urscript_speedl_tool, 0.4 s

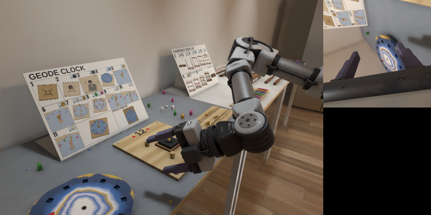R 0 308 437, -83 47 30, 44 88 -17, 80. Base. Camera 426, 1 38 92, 100 -1 0

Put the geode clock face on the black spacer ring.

speedl(in_tool([-0.214, 0.033, 0.010, 0.81, -0.24, -0.06]), a=5)
rq_move(70)
set_base([0.000, 0.000, 0.000])
